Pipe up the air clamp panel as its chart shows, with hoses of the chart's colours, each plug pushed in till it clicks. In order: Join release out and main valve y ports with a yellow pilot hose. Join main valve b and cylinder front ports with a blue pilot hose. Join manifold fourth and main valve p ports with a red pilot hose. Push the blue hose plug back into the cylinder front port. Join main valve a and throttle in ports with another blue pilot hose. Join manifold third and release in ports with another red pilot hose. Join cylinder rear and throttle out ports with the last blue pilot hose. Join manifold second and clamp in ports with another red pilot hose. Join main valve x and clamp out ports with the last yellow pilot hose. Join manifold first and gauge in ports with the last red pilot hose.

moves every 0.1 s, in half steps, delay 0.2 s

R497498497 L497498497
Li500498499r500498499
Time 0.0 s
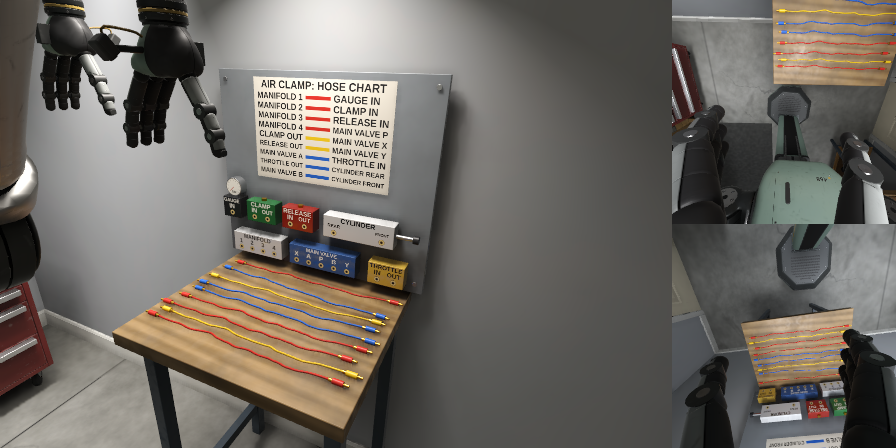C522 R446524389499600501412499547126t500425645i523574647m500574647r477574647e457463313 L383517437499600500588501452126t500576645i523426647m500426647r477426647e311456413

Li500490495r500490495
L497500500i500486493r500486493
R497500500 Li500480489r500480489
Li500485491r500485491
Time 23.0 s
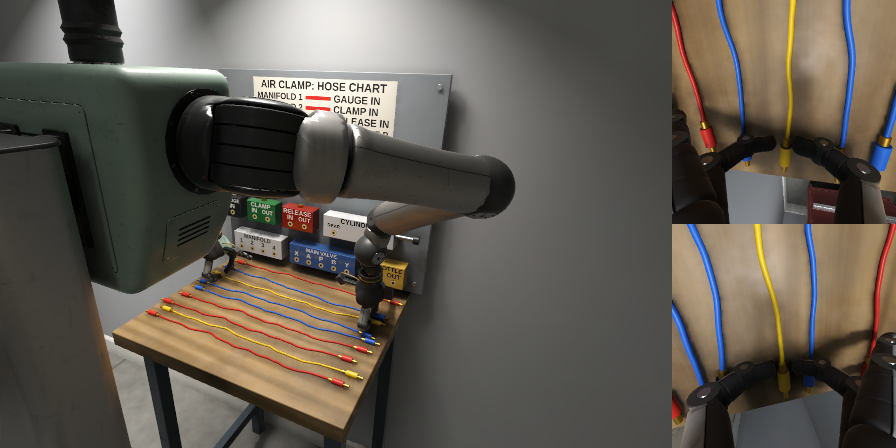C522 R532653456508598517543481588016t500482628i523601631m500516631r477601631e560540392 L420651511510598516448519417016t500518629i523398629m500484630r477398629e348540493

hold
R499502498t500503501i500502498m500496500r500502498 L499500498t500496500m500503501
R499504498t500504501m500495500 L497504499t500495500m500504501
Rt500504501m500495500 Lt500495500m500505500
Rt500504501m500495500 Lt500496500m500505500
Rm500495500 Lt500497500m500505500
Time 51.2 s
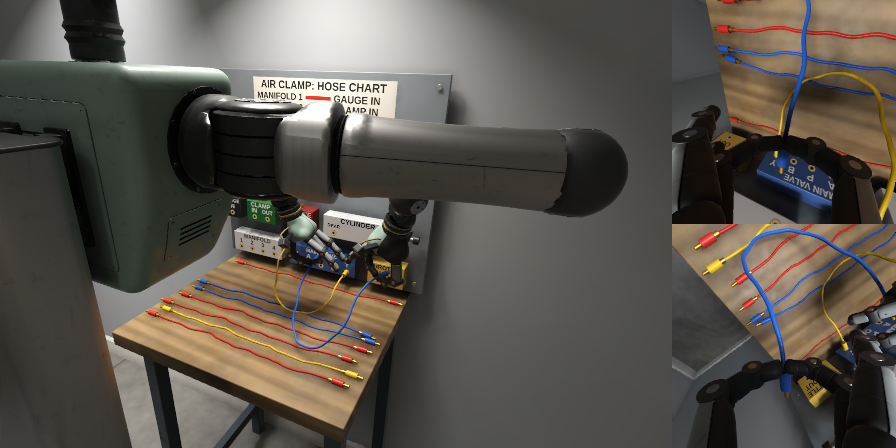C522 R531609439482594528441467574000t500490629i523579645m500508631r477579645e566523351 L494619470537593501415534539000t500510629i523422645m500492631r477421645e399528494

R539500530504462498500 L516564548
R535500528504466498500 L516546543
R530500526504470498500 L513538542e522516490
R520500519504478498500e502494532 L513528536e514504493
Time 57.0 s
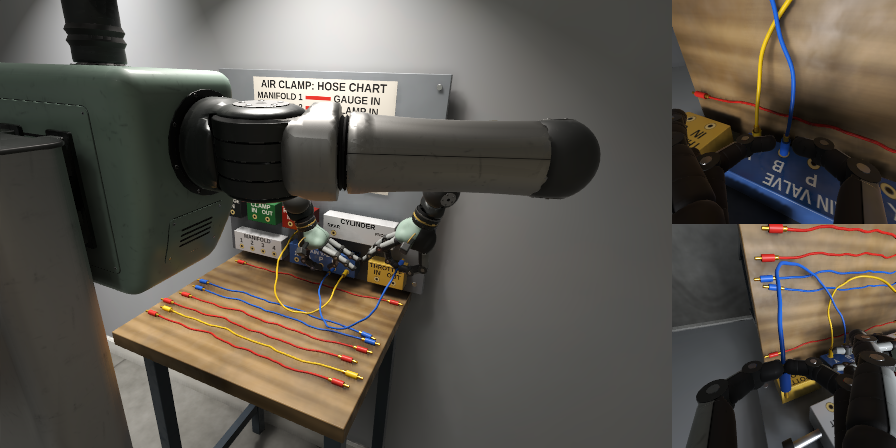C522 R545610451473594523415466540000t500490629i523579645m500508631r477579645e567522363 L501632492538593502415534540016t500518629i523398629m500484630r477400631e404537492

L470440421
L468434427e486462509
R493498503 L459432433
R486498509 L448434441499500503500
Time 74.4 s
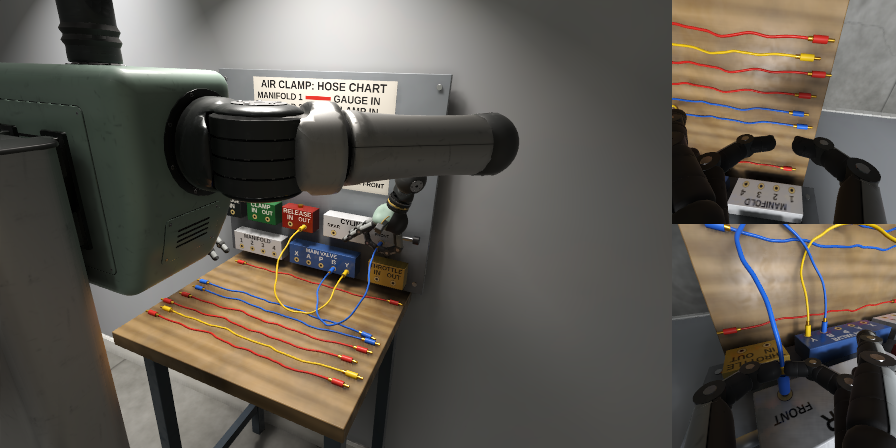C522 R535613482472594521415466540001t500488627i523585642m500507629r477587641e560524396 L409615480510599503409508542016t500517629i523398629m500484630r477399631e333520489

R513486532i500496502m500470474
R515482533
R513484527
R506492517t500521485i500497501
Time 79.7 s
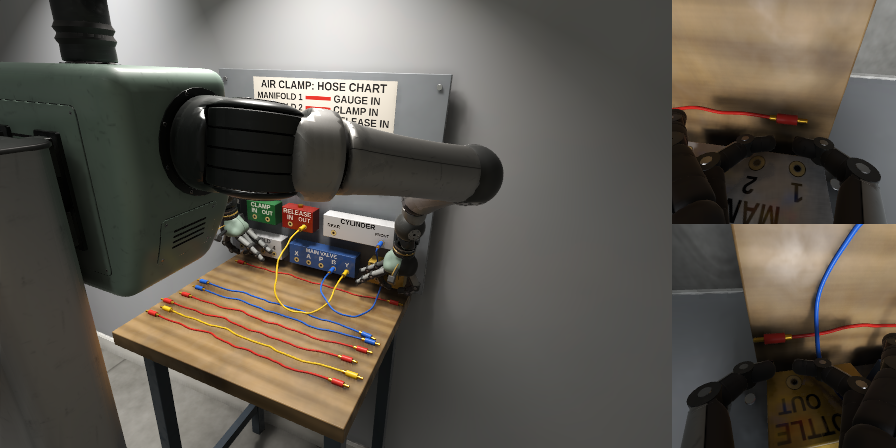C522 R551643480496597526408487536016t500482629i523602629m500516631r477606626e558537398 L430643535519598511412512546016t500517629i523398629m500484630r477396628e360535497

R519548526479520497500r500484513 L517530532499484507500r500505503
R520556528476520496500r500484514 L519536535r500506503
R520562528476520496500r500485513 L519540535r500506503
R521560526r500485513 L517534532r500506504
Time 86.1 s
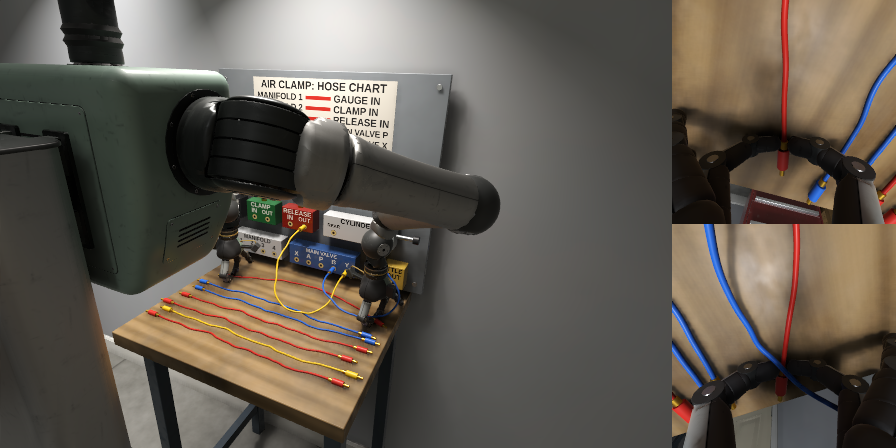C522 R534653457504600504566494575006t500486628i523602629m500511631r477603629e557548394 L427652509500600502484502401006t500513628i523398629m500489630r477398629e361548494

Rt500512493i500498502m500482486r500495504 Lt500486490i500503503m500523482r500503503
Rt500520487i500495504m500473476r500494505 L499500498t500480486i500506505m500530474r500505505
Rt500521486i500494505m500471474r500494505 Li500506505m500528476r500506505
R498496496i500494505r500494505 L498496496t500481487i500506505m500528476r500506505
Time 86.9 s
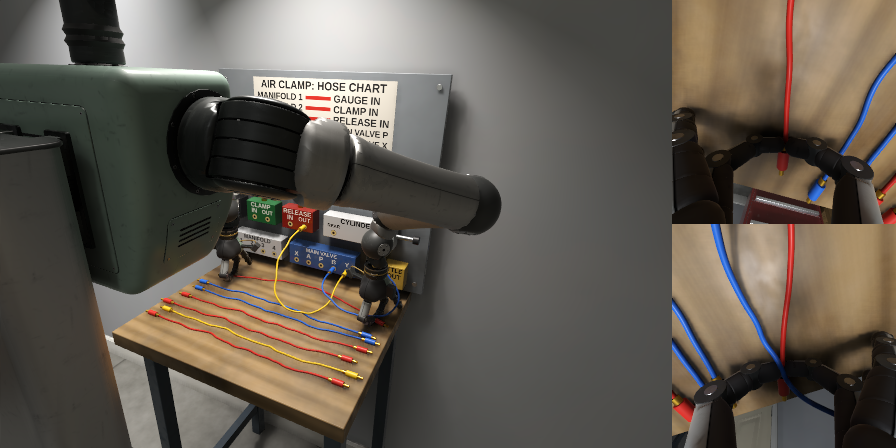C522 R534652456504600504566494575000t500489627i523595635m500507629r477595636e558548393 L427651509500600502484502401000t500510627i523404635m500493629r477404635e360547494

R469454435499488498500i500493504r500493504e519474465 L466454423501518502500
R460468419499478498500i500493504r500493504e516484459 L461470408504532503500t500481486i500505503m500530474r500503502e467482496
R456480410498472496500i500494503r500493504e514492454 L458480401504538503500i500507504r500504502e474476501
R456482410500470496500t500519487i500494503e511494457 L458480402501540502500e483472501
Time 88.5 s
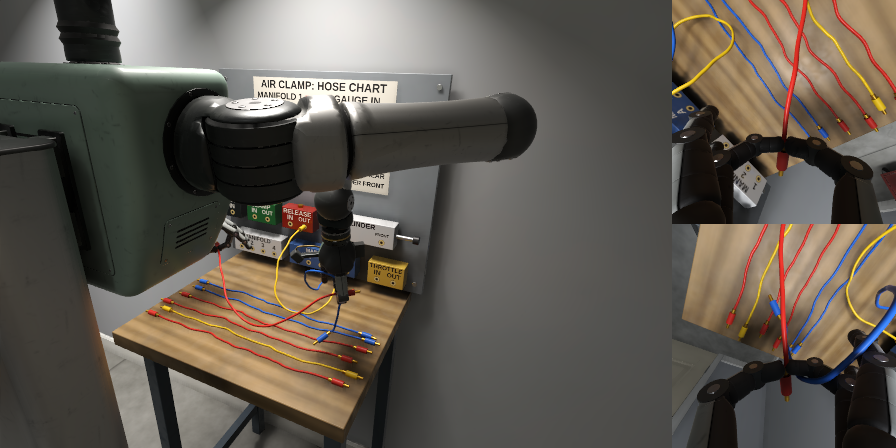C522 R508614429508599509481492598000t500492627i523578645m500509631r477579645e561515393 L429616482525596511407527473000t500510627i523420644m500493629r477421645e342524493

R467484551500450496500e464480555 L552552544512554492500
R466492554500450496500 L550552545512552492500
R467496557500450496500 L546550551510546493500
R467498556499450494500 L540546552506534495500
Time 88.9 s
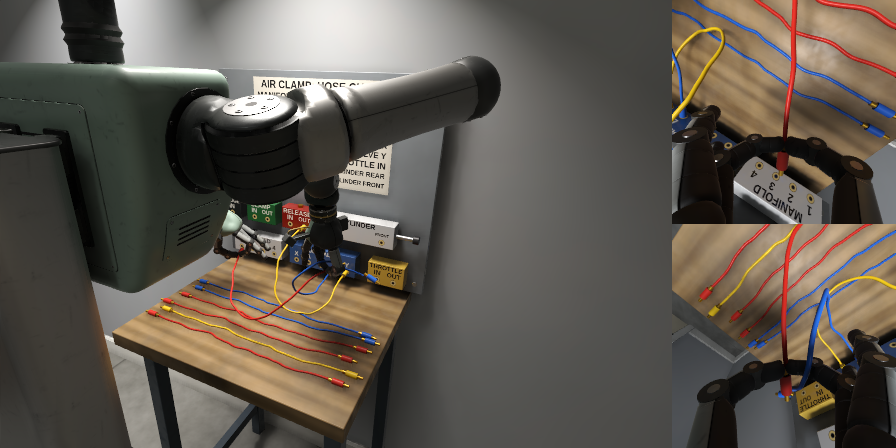C522 R501608444508599512446495584000t500492627i523578645m500509631r477577645e553504406 L440626494533594506406532513000t500510627i523422645m500493629r477421645e346530494

R466496554499452494500 L533540546505520496500
R468496548500456496500 L523534540504510498500
R476496533501466497500 L515526533
R484496523501476497500e482494517 L513520527
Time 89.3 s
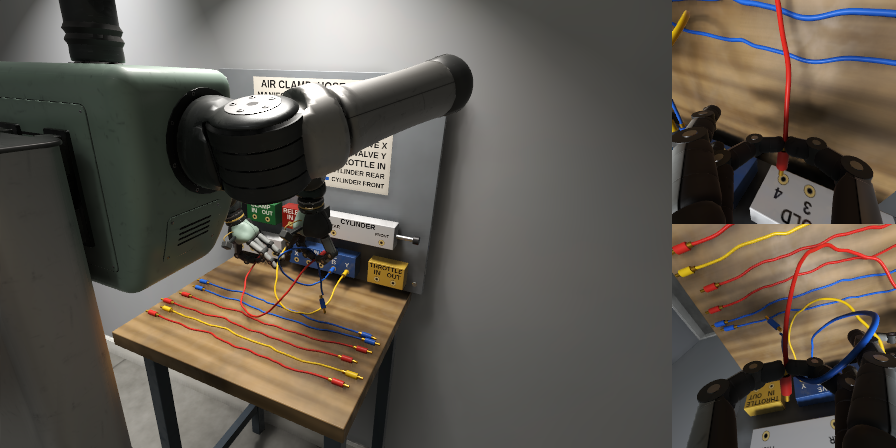C522 R494607456508599514419498558000t500492627i523578645m500509631r477577645e546503417 L449636506538592501414535538000t500510627i523422645m500493629r477421645e355535496

R492498511502488499500 L509510514
R496498502
hold
hold
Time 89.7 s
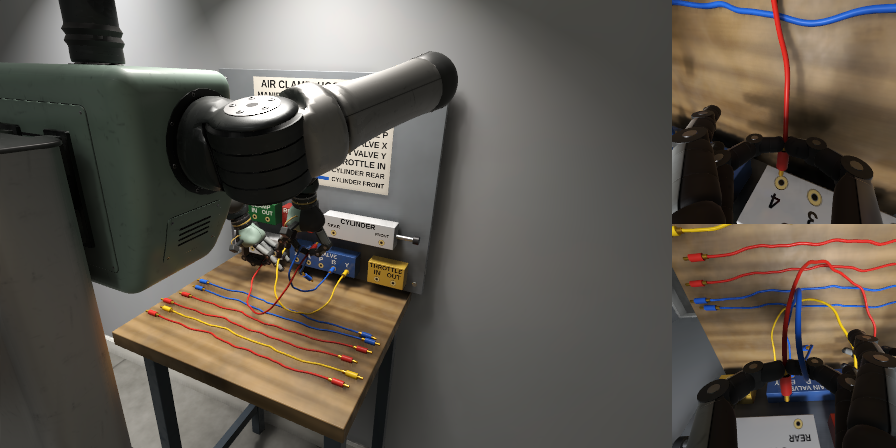C522 R490607463507599516409499542000t500492627i523578645m500509631r477577645e542502421 L452641512538592501415534540000t500510627i523422645m500493629r477421645e359538496

hold
L499498498
hold
hold
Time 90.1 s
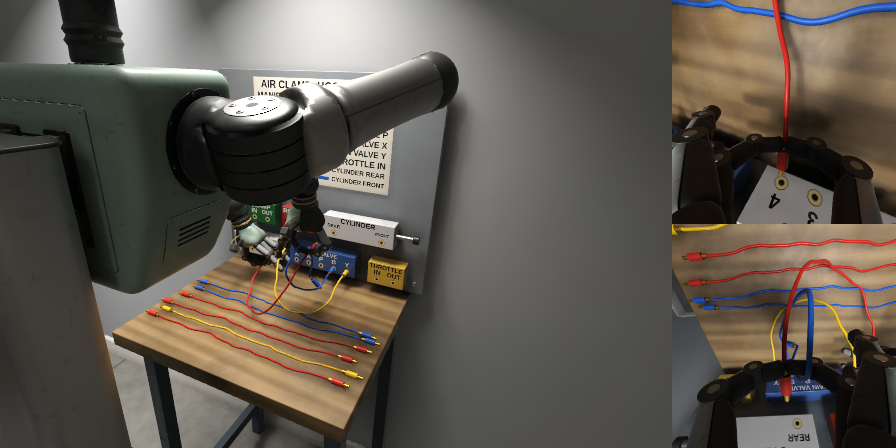C522 R490607463507598516409499542000t500492627i523578645m500509631r477577645e542502420 L452641512538592501415534540000t500510627i523422645m500493629r477421645e359538496

hold
hold
hold
hold
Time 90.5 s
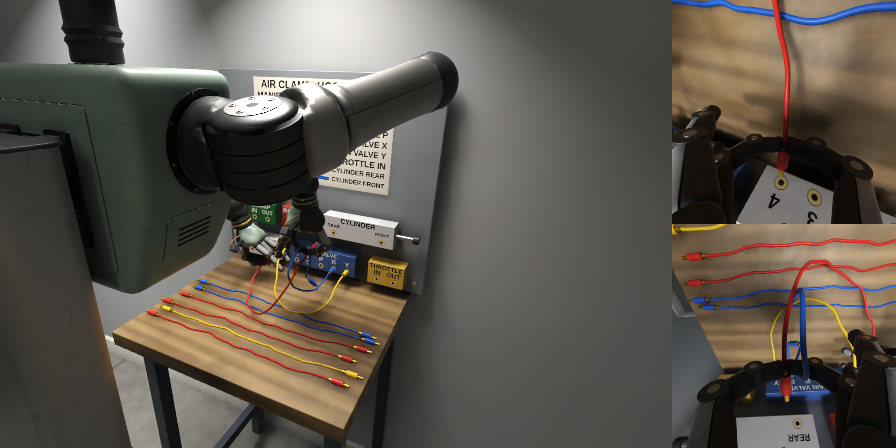C522 R490607463507598516409499542000t500492627i523578645m500509631r477577645e542502420 L452641512538592501415534540000t500510627i523422645m500493629r477421645e359538496

hold
hold
L502498504
L505498511
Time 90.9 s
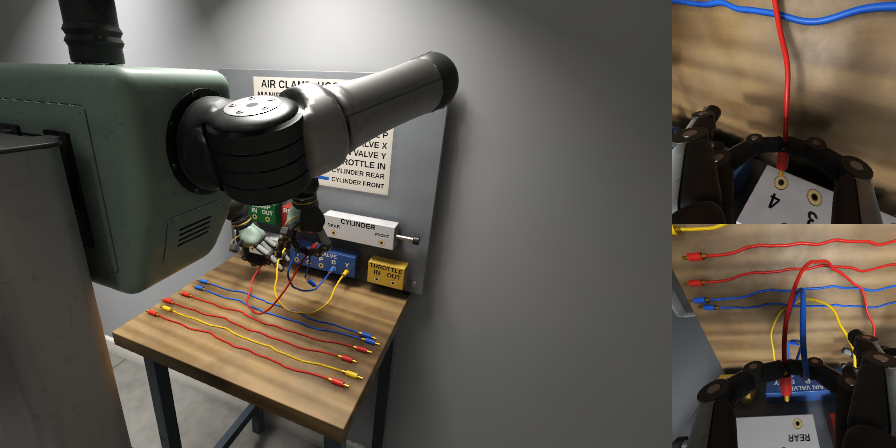C522 R490607463507598516409499542000t500492627i523578645m500509631r477577645e542502420 L452641512538592501415534540000t500510627i523422645m500493629r477421645e359538496

L507496514
L505498515
L506500513
L505502511
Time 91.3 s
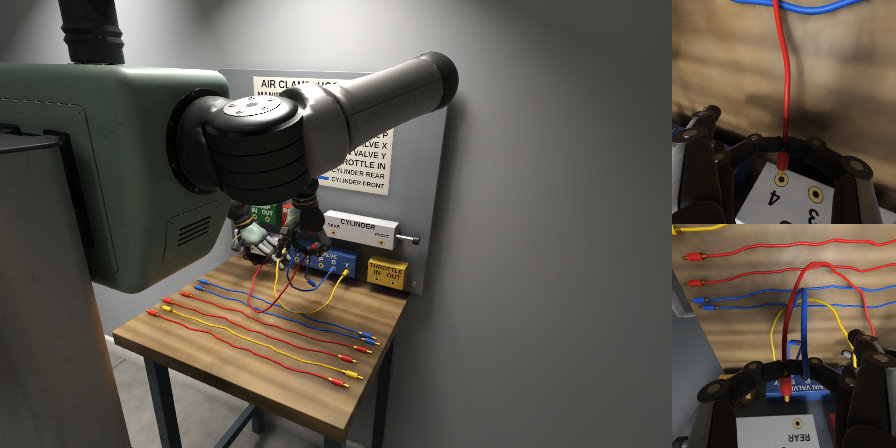C522 R490607463507598516409499542000t500492627i523578645m500509631r477577645e542502420 L453641514538592501415534540000t500510627i523422645m500493629r477421645e361538496

L506502508
L507502510
L508498512
L506492513e514492502
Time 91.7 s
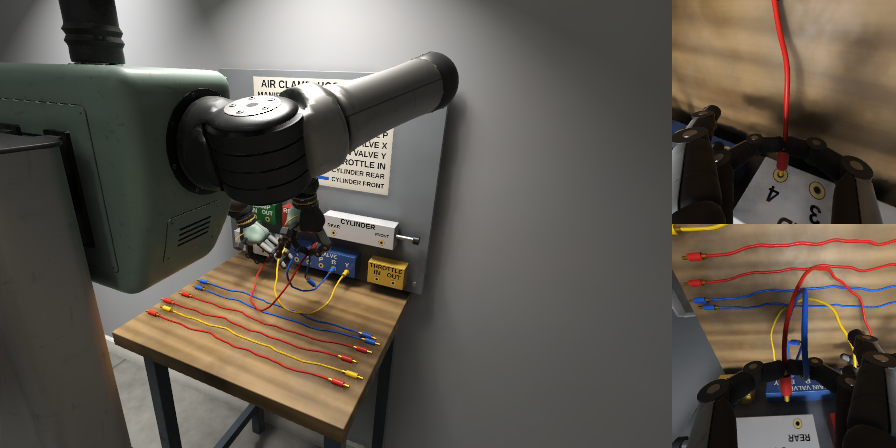C522 R490607463507598516409499542000t500492627i523578645m500509631r477577645e542502420 L454642517538592501415534540000t500510627i523422645m500493629r477421645e363539496

L504486514
L504482518
L506482522
L508484523
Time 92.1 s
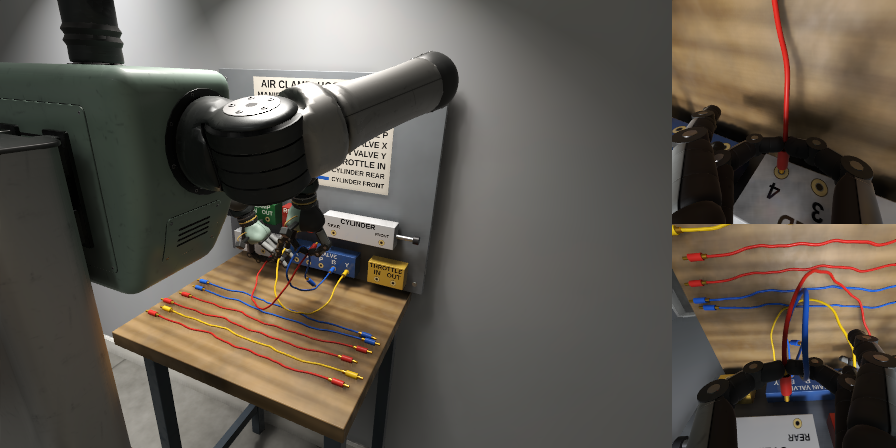C522 R490607462507598516409499542000t500492627i523578645m500509631r477577645e542502420 L455642518538593501415534540000t500510627i523422645m500493629r477421645e364538497

L513484527
L516482534
L515482533
L516478539
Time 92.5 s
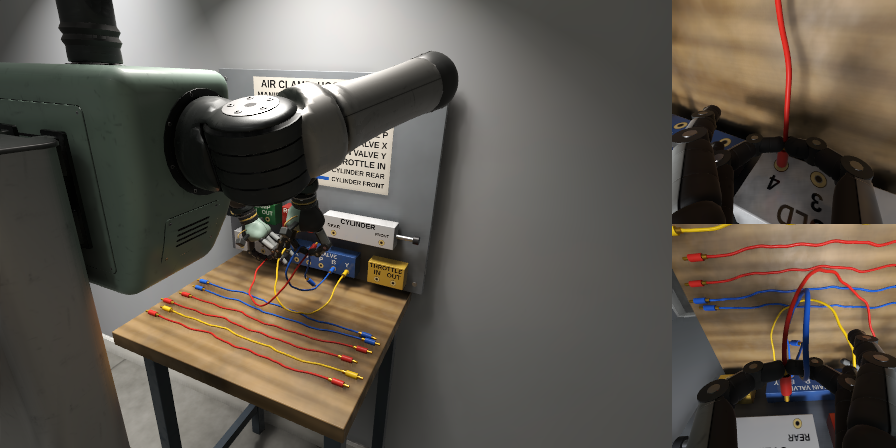C522 R489607462507598516409499542000t500492627i523578645m500509631r477577645e542502420 L455640520537593500415534540000t500510627i523422645m500493630r477421645e366537497

L514476540
L513474538
L508480527t500479485m500531473
L504488514
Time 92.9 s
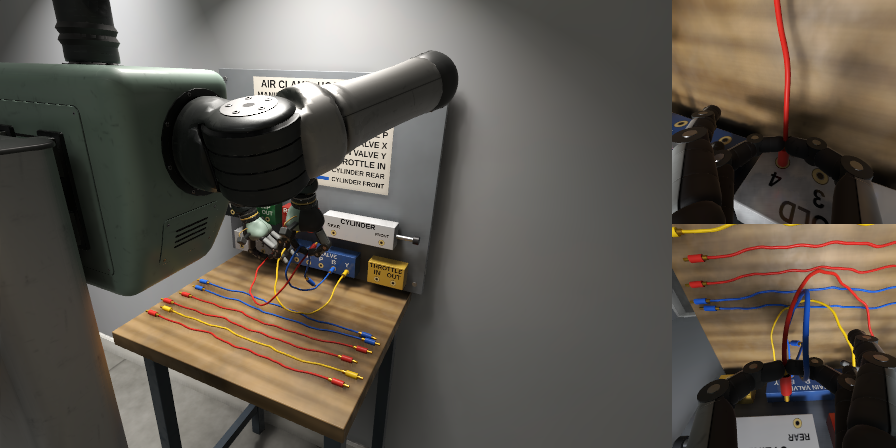C522 R489607462507598516409499542000t500492627i523578645m500509631r477577645e542502420 L455640520537593499415534540000t500510628i523422645m500493630r477421645e367537497

L499492503
L496494495
L497496495t500479484m500532471
L497496495
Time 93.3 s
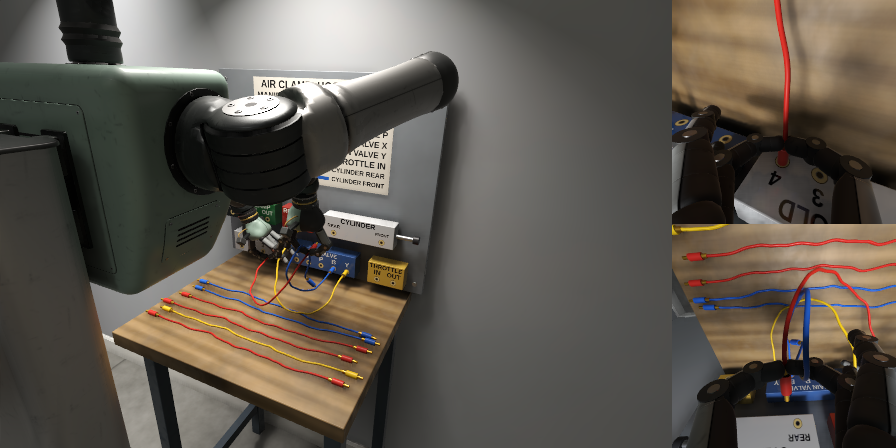C522 R490607463506598516409499542000t500492627i523578645m500509631r477577645e542502420 L455640520538593501415534540000t500510629i523422645m500493631r477421645e365537497

hold
hold
hold
hold
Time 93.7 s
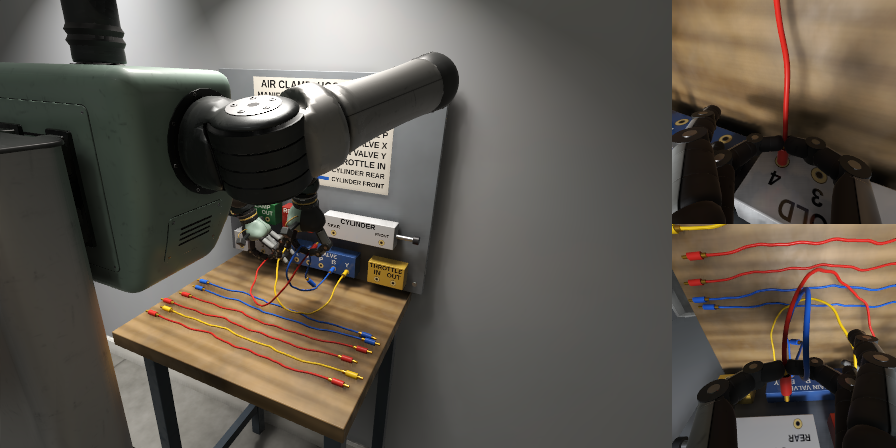C522 R490607463506598516409499542000t500492627i523578645m500509631r477577645e542502420 L455640520538592501415534540000t500510629i523422645m500493631r477421645e364537497

L498496496t500479483
Lt500484487i500494497m500526478r500497498
Lt500496495i500486492m500509492r500492496
Lt500506500i500477485m500494499r500482489
Lt500508500m500491499r500484490
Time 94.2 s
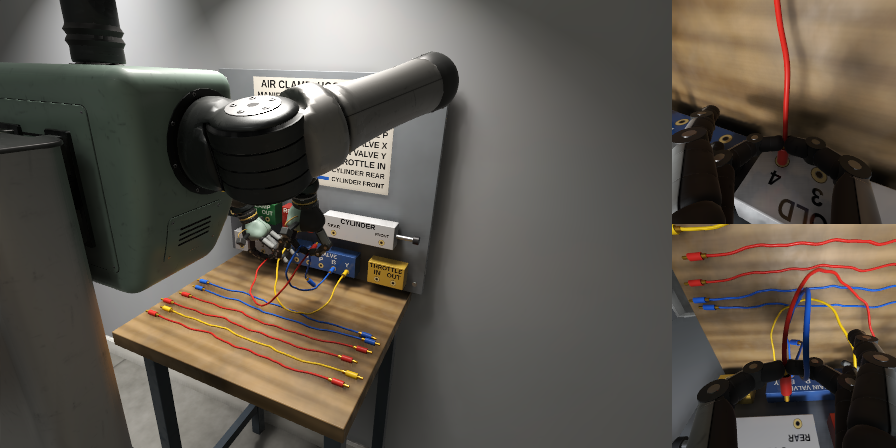C522 R490607463507598516409499542000t500492627i523578645m500509631r477577645e542502420 L455640520538592501415534540000t500510629i523419644m500493631r477420644e364537497

Lt500508501i500488491m500491500r500488491
Lt500505500r500491493
L499496498t500502500m500498500
L494484496
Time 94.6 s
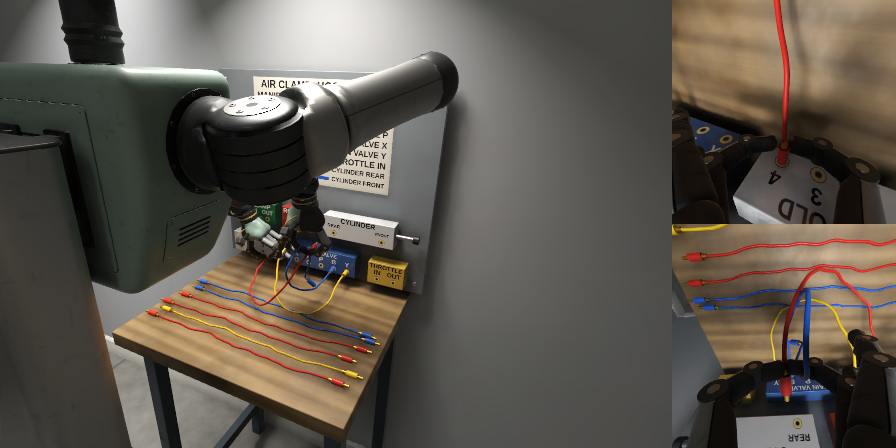C522 R490607463507598516409499542000t500492627i523578645m500509631r477577645e542502420 L455639520538592501415534540015t500517629i523398630m500484630r477403634e364537497

L484472490500496500500m500501500
L469464477501486506500t500499500e478476501
L457464461501474515500e483470501
L450462451500462520500
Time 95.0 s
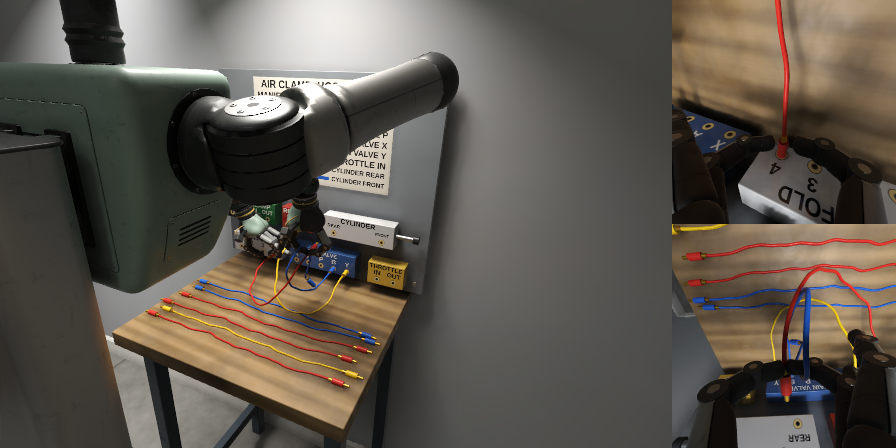C522 R490607463506598516409499542000t500492627i523578645m500509631r477577645e542502420 L452636519537593502414534537017t500518629i523397629m500483630r477398630e361535497

R497498499 L445462444499454522500
R484498503499500498500 L442458439498452523500
R466500512 L443452436495452522500
R450514530 L443444436493450519500e511460504
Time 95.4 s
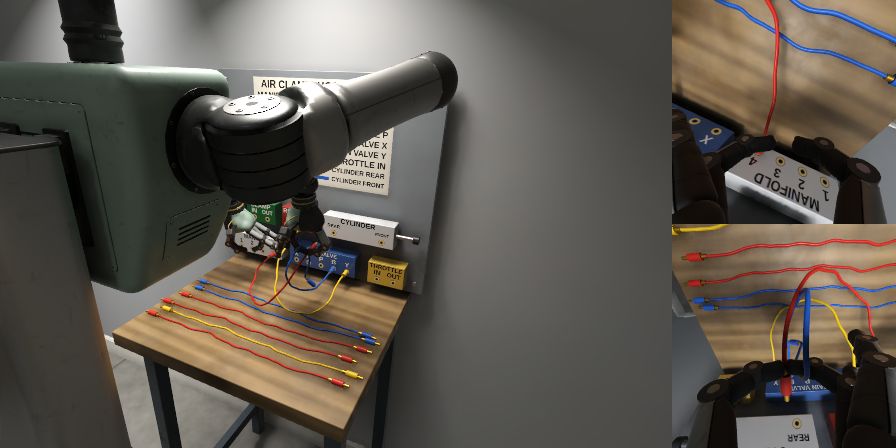C522 R489607463507598516409499542000t500492627i523578645m500509631r477577645e542502421 L441628508521597511403520510016t500518629i523397629m500484630r477398630e356530497

R446534545 L442440432492452517500
R471556551 L440446433492474517500e511418499
R501578553500500500500 L439452431494498516500e506402495
R520586552 L448468441496524511500e493434490
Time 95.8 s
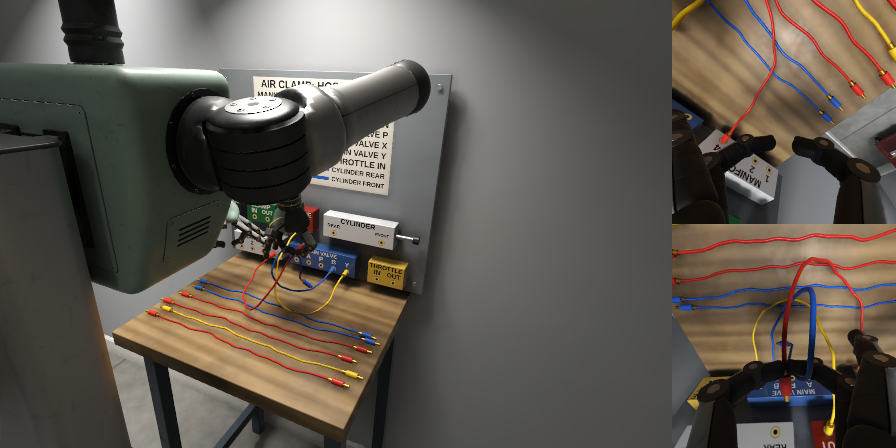C522 R479612470507599515409500542000t500492627i523578645m500509631r477577645e533505430 L428616495505599511403508476016t500517629i523397629m500484630r477398630e356522497

R527584549 L461486450496544506500
R525572548e484548514 L470494464497552504500
R522560547e484538514 L471500472499552503500
R521548545 L474502473500552500500
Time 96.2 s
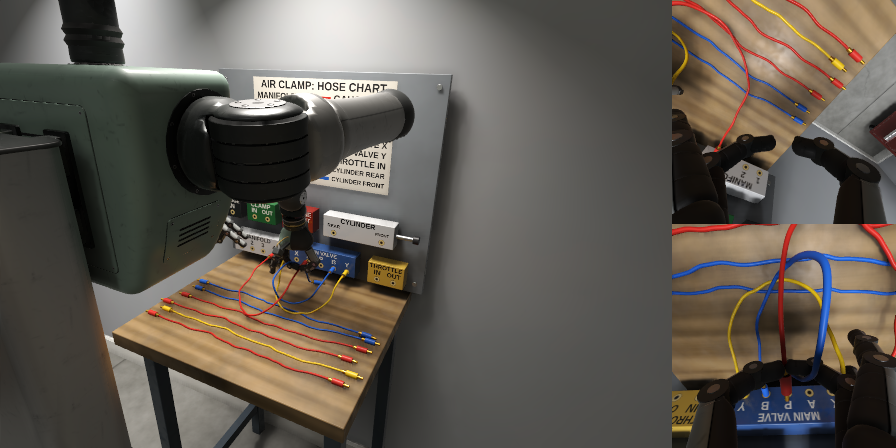C522 R483631482508599515409501542000t500492627i523578645m500509631r477577645e528518435 L417611483501600509400501497016t500517629i523397629m500484630r477398630e354509495

R520536537 L477502475500548500500
R518526534 L482500480498538501500
R517520527 L489500485498526501500
R511512515 L496500491500514500500
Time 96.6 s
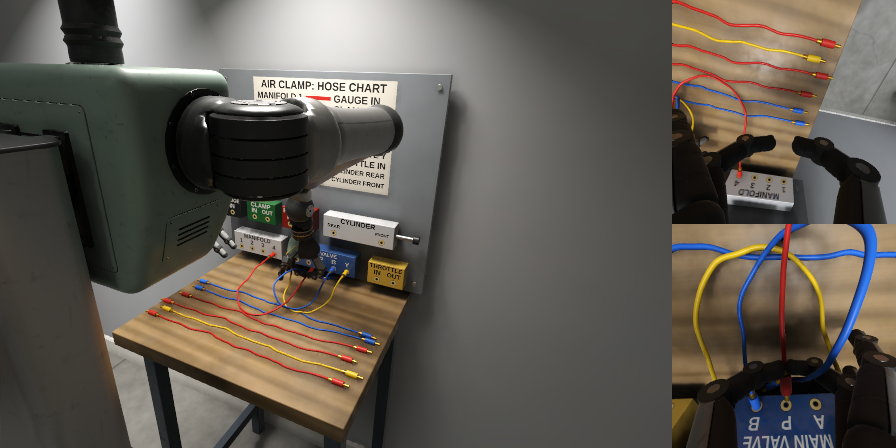C522 R487641492508599515409501542000t500492627i523578645m500509631r477577645e524525437 L412611479504600508406501534016t500517629i523397629m500484630r477398630e347509494

hold
hold
hold
hold
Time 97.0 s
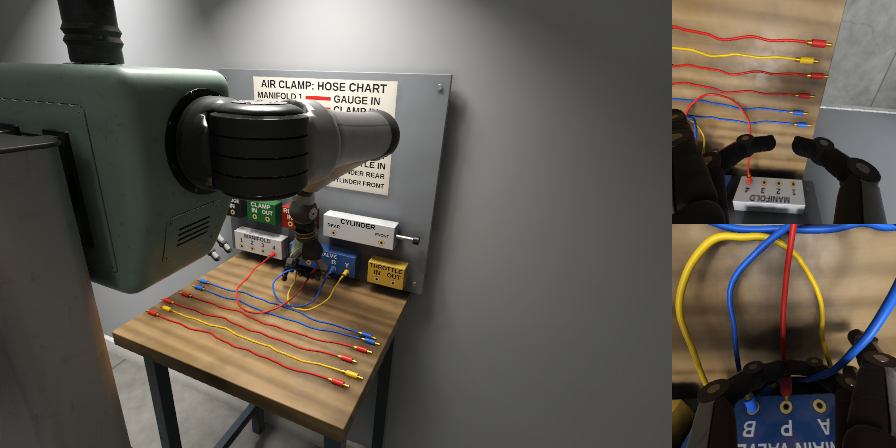C522 R489643495508598516409501542000t500492627i523578645m500509631r477578645e523527438 L411612477504600508409501542016t500517629i523397629m500484630r477398630e344510493

hold
hold
L503496496
hold
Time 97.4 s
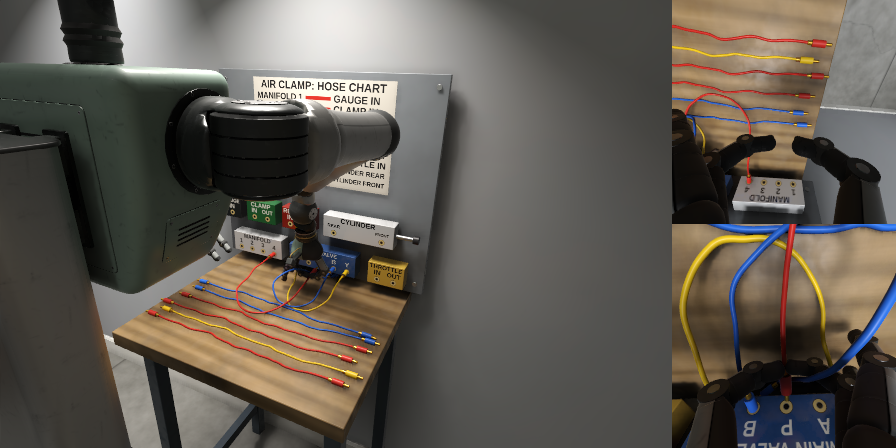C522 R489643495508598516409501542000t500492627i523578645m500509631r477578645e523527438 L411612477504600508409501542016t500517629i523397629m500484630r477398630e344510493

L503498496
hold
hold
hold
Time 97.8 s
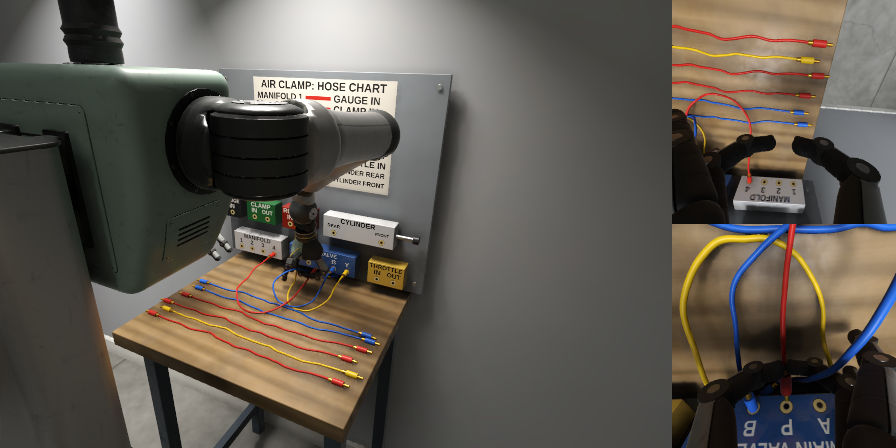C522 R489643495508598516409501542000t500492627i523578645m500509631r477578645e523527438 L411611477504600508409501542016t500517629i523397629m500484630r477398630e345510493

hold
hold
hold
hold
